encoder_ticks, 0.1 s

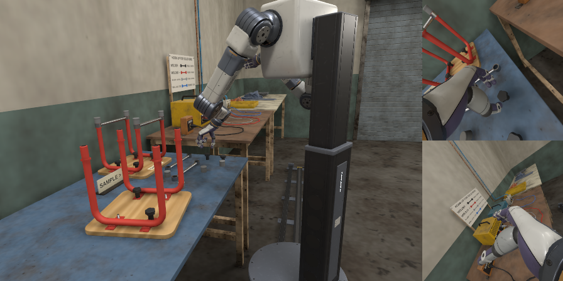R joints 14 23 -10 135 -9 -69 106, 570 -232 1260, 85 46 -25, 49 -86 11, 96, tips 15 -12 123, 21 106 124, 4 106 125, -13 107 122, -28 104 102. L joints 35 12 -70 71 0 -77 94, 554 67 801, 0 0 -100, -87 -50 0, 46, tips 15 -17 124, 24 -77 126, 6 -78 125, -10 -40 66, -22 -39 60. Torso joints 851. Base. Camera -559 958 1201, 74 -62 -25, -65 -76 -4
2205,2312,1937,3588,1940,1263,3257,96,15,-12,123,21,106,124,4,106,125,-13,107,122,-28,104,102,2449,2181,1254,2858,2047,1169,3117,46,15,-17,124,24,-77,126,6,-78,125,-10,-40,66,-22,-39,60,851,0,0,2048

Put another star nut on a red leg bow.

2205,2312,1937,3588,1940,1262,3257,96,15,-12,123,21,106,124,4,106,125,-13,107,122,-28,104,102,2449,2180,1252,2850,2047,1177,3113,46,15,-17,124,23,-77,126,6,-78,125,-10,-40,66,-21,-39,60,851,0,0,2048
